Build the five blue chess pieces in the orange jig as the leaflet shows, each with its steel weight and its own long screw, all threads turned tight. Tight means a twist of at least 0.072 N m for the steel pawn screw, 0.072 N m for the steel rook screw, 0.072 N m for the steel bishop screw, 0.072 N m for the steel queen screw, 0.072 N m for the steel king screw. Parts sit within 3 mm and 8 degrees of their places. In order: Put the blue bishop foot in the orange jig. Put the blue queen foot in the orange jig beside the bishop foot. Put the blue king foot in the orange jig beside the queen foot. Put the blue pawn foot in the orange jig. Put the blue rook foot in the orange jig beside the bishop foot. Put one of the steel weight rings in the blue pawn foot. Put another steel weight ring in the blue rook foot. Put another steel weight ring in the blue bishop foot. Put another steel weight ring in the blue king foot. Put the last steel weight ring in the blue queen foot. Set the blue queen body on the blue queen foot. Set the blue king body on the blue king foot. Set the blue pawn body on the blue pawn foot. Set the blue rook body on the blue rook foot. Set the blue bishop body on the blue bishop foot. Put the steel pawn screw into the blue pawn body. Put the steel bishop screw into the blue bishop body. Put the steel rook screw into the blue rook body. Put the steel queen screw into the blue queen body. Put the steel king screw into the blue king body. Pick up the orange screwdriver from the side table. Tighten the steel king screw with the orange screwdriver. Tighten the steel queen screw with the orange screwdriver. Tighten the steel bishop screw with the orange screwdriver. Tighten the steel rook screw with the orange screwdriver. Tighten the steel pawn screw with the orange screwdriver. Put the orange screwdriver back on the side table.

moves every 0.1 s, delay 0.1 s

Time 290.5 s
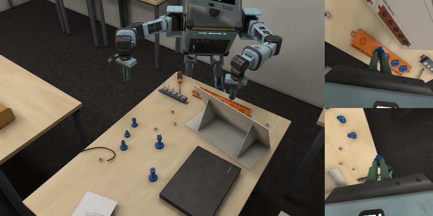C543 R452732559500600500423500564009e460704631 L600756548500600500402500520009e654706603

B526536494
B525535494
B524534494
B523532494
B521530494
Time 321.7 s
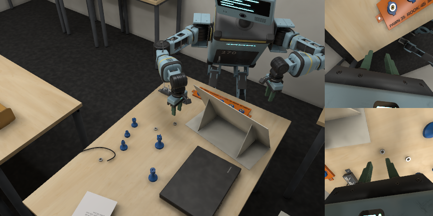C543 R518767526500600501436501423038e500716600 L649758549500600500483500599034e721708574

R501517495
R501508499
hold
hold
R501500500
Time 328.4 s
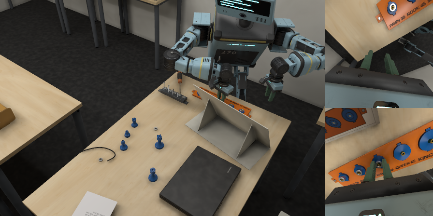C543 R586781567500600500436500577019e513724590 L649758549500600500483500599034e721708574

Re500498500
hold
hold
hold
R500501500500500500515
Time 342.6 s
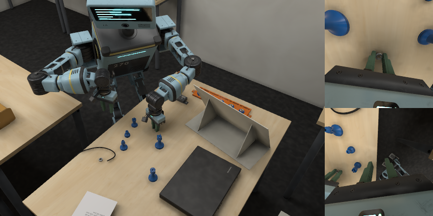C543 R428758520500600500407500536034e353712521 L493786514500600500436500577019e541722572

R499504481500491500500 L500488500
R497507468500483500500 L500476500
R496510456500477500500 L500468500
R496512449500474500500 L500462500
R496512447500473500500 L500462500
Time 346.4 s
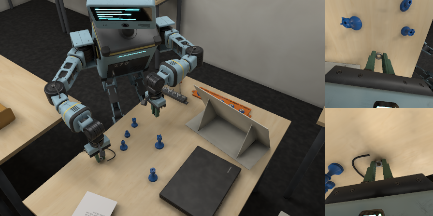C543 R424783460500600500423500436019e371724515 L493758515500600500436500577019e543707573

R488463497 L504500534
R476465494 L504499540
R464471490 L504499541
R457476488 L503500536
R456480488500500501500 L502500530
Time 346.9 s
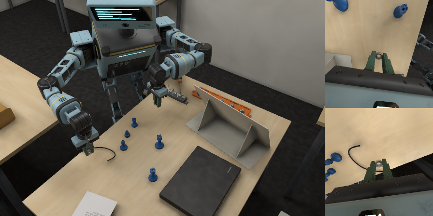C543 R411766457501600500423500436019e365716516 L495758535500600499436501577019e555707581

R459483488 L502500521
R466486490 L501500512
R477491493 L501500505
R486495496
R493497498 L500500500
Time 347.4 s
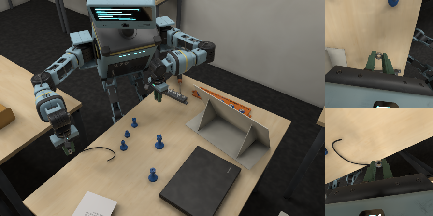C543 R393758452500600500423500436019e357713519 L496758543500600500436500577019e560707585

hold
R500500500
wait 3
B500500503
B500500510
B500500522
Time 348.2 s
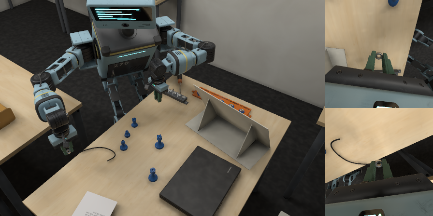C543 R392758452500600500423500436019e357713519 L496758543500600500436500577019e560707585

B500500533
B500500544
B501500553
B501499561
B500499567
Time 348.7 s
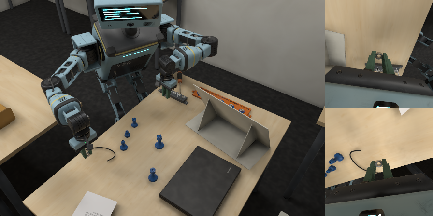C543 R419758447500600500433500426019e375713509 L509758552500600500426500567019e566707603

B500500572
B501500575
B501499576
B501499576
B500499574
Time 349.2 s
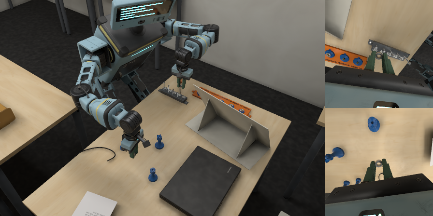C543 R473758449500600500456500410019e414712496 L531758574500600500410500544019e572707639

B500500571
B501500565
B501500558
B500499549
B500499540
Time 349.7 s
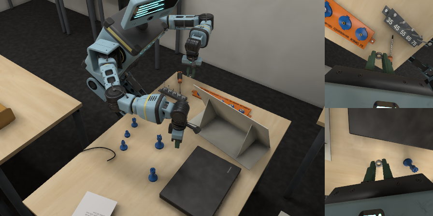C543 R522758464500600500481500402019e452712495 L545758601500600500402500520019e567707674

L499500500 B500500530
B500500518
B500500507
hold
hold
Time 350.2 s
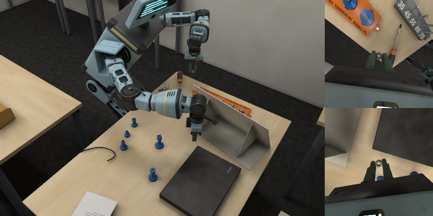C543 R539758473500600500491500400019e466712496 L548758611500600500400500510019e563707686

hold
hold
L503503495
L507507488
L513512478
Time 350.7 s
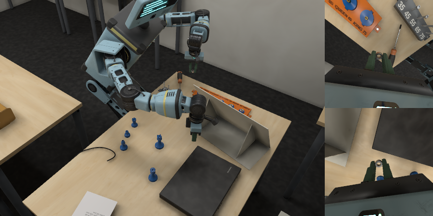C543 R538758473500600500490500400019e466713496 L548759610500600500400500510019e563707685

L518517470
L521519465
L521520464
L517521470
L513521478
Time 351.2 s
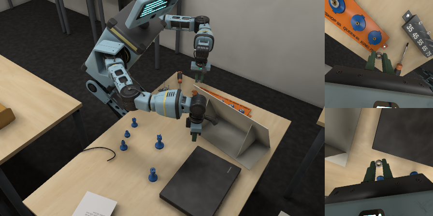C543 R538758473500600500490500400019e466713496 L558768594500600501400500510019e562713671

L508517488
L503512496
L500506499
hold
L500500500
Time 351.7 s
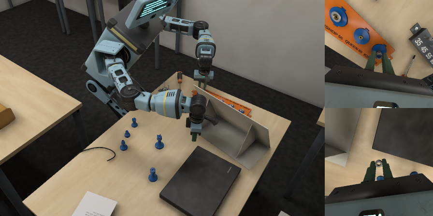C543 R538758473500600500490500400019e466713496 L562776588500600500400500510019e560717665

hold
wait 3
L500504501
L499508502
L499509502
L500509501
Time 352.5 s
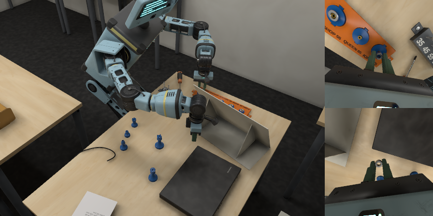C543 R538758473500600500490500400019e466713496 L562778589500600500400500510019e560718665

L500508500
L500507500
L500506500
L500505500
hold
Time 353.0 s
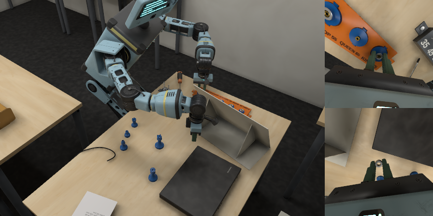C543 R538758473500600500490500400019e466713496 L562782589500600500400500510019e560720665

hold
L500501500500500500515
L500500500
hold
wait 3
R498492501500501500500 L500492500
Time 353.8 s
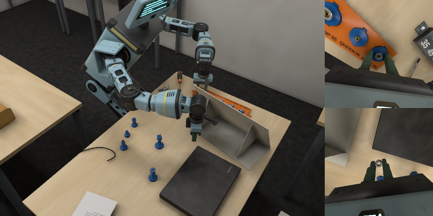C543 R538758473500600500490500400019e466713496 L562782589500600500400500510034e560720665

R496481503500503500500 L500482502
R493467506500506500500 L500473512
R490455508500508500500 L499469525
R489449510500509500500 L500475538
R490448512500510500500 L499485548e508490547
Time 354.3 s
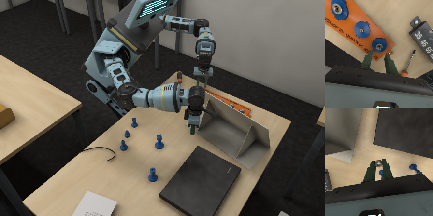C543 R535744475501600500482500402019e464708496 L561771594501600500400501510034e562715671

R492449516500510501500e497470504 L500489552e506491552
R494452521499510501500e498465507 L500490553e501494552
R498455529499511500500e501472508 L499490553e497494552
R501461535500511500500e506481508 L499490553501500501500
R505468541501510500500e509480510 L500490553
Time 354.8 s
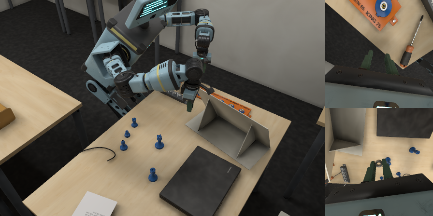C543 R531717486501600499463499407019e462693498 L561764622501600499400501510034e563710699

R509474545501510500500e511479512 L500490552
R510478548500510501500e513481514 L499491547
R511481549500509500500e515482515 L499492540
R512482549500509500500e516483517 L500495528
R512481549500510500500e518483519 L500496517
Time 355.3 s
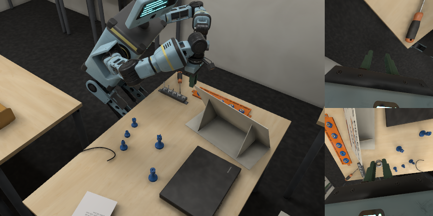C543 R536703511500600499446500416019e469682505 L560759649500600500400500510034e556709725

R512482549500510500500e519483521 L500498508
R512483549500509500500e519484523
R513488550501510500500e520487524
R515494550501511499500e519489524
R517507547500512499500
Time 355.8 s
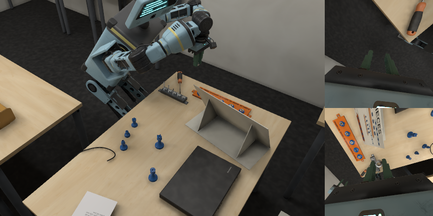C543 R543693539499600500431499427019e479673517 L560758653500600500400500510034e554709729

R518522542500512500500
R518536532501512500500
R517544523501511499500
R516548517500510499500
R515549514500509500500
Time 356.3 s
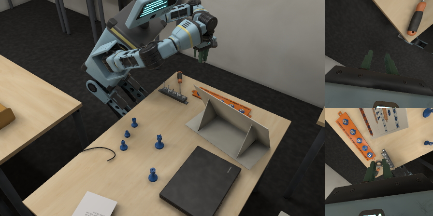C543 R553707560500600500417500445019e490676525 L560758653500600500400500510034e554709729

R515549514500509500500
R515550514500509500500
R515550514501509499500e515520506
R515549514501509499500e514518508
R515549514500509499500
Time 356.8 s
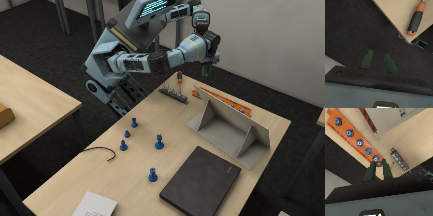C543 R562735567499600500408499461019e498687528 L560758653500600500400500510034e554709729

R515549514500509500500
R515549514500509500500
R514549514500509499500
R512545512500508499500
R509538509501506500500
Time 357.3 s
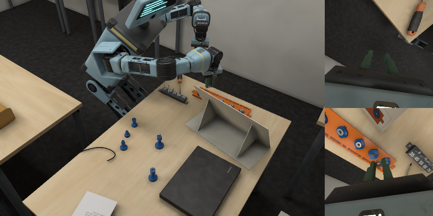C543 R570762575499600500403499478019e506700535 L560758653500600500400500510034e554709729

R505527505
R502517502500501499500
R501508500
hold
hold
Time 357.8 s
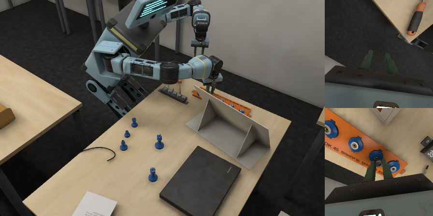C543 R573776577500600500401500483019e509708538 L560758653500600500400500510034e554709729

hold
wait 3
R498503503
R497507505
R497509504
R498509503
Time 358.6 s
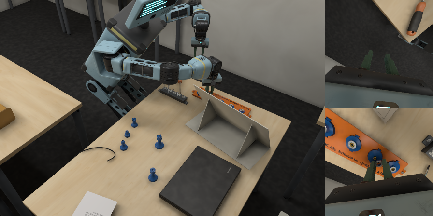C543 R572778578500600500401500484019e509708538 L560758653500600500400500510034e554709729

R499509501
R500508500
R500506500
R500505500
hold
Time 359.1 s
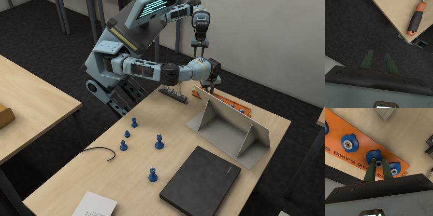C543 R572781579500600500401500483019e510710538 L560758653500600500400500510034e554709729

hold
R500503500500500501515
R500502500
R500502500
hold
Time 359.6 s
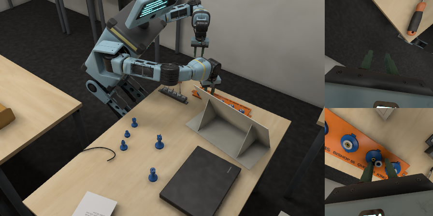C543 R572781579500600500401500484034e510711538 L560758653500600500400500510034e554709729

hold
hold
hold
R500502500500500500466
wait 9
R500495500
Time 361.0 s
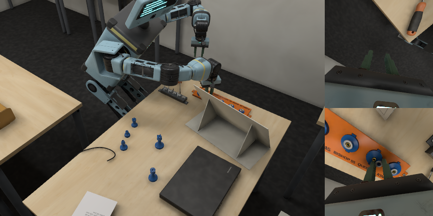C543 R572781579500600500401500484019e510710538 L560758653500600500400500510034e554709729

R500487499500499501500
R502476498500496500500
R504473496500491500500
R506485492500485500500
R508502491500481500500
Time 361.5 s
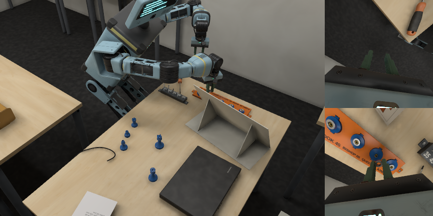C543 R573771578500600500404500474019e509706538 L560758653500600500400500510034e554709729

R506510494500487500500
R502510498500495500500
R500506500
hold
hold
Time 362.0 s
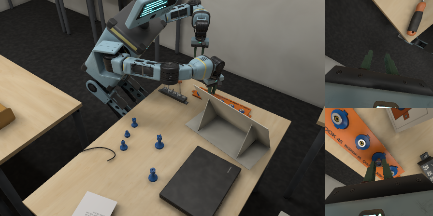C543 R575775575500600500409500459019e510709538 L560758653500600500400500510034e554709729

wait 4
R500504500
R500507500
R500509501
R500508501
R500507500
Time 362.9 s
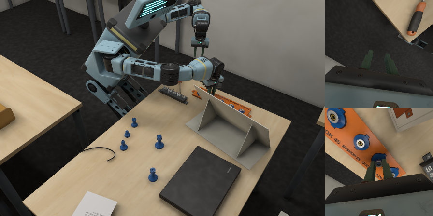C543 R575778576500600500409500459019e510710539 L560758653500600500400500510034e554709729

R500507500
R500506500
R500504500
R500502500
hold
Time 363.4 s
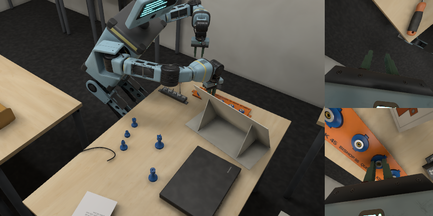C543 R575781576500600500409500459019e510712539 L560758653500600500400500510034e554709729

hold
R500501500500500500515
R500500500
hold
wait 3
R500492500500500500510
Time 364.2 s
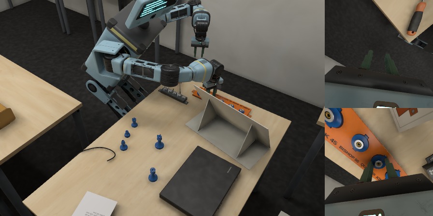C543 R575781576500600500409500459034e510712539 L560758653500600500400500510034e554709729

R499481500
R493468498500499500500
R486459497500497500500e491474487
R477457495500496500500e485470481 Le500501501
R468459493500495501500
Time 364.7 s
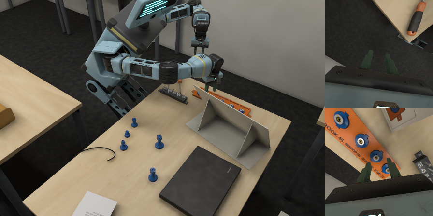C543 R572768575500600500410500457044e507704535 L560758653500600500400500510034e554709729

R464460492500494501500
R464461490500494500500
R463462485500494501500
R463466479500493501500
R465472471500493501500
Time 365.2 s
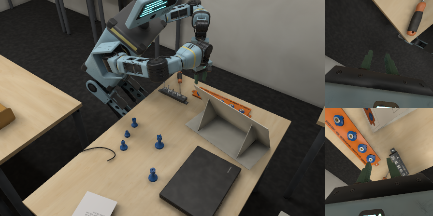C543 R552746570500600500415500447044e494691521 L560758653500600500400500510034e554709729

R468478463500493501500
R472485456500493501500e462497472
R475491452500494501500
R477495450500494501500
R478497449499494501500
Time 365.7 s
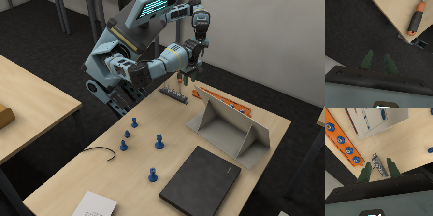C543 R535735549500600500423500437044e474688505 L560758653500600500400500510034e554709729

R479497449499494500500
R480497449500494500500
R479497449500494501500e466507488
R479497449499494501500
R479496450499494500500
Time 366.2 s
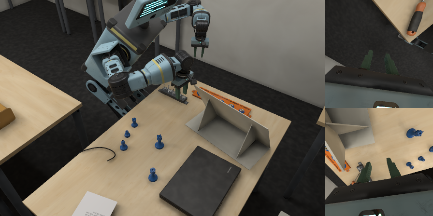C543 R523734521500600501431500428044e454694495 L560758653500600500400500510034e554709729

R479497450500494500500
R479498449500495501500
R479498449499495501500
R480497450499494500500e481505498
R480497450500494500500e483503499
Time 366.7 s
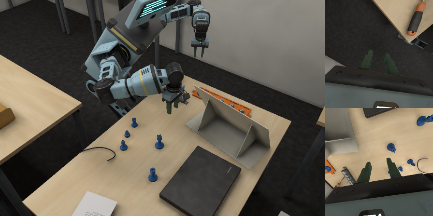C543 R511732493500600500439500421044e439700491 L560758653500600500400500510034e554709729

R480500450500494500500e487504499
R480506450499493501500e491506499
R481513450499493501500e494506499
R484519452500494500500e497506499
R486526455500494500500e499508499 L500500500
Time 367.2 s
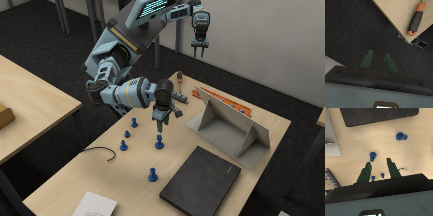C543 R500735466500600500450500414044e432702491 L560758653500600500400500510034e554709729

R489533458499493500500e502508499
R491538461499493500500e506506499
R493540465500494500500e510508499
R494537469500495500500
R496533474499495500500
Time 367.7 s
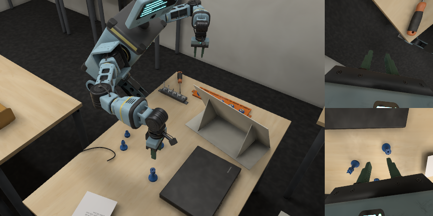C543 R493753443499600501460501408044e435707490 L560758653500600500400500510034e554709729

R498524481499496499500
R500515489
R500506495
hold
R501500500
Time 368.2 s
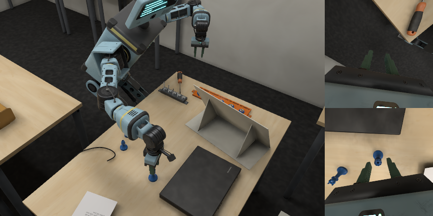C543 R491764434500600500465500406044e440710490 L560758653500600500400500510034e554709729

hold
hold
R498501503
R496502505
R496501505500500500500
R497501504
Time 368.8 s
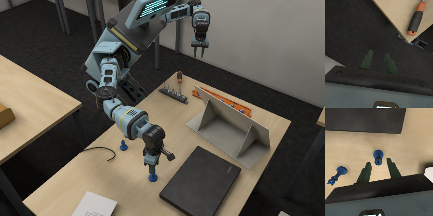C543 R490764435500600500465500406044e438710490 L560758653500600500400500510034e554709729

hold
hold
hold
R500500501
hold
hold
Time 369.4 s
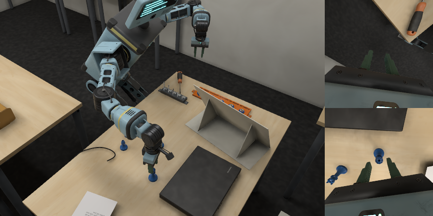C543 R490765436500600500465500406044e436710490 L560758653500600500400500510034e554709729

hold
R500507501
R500514501
R499521501
R499524500
R500520500
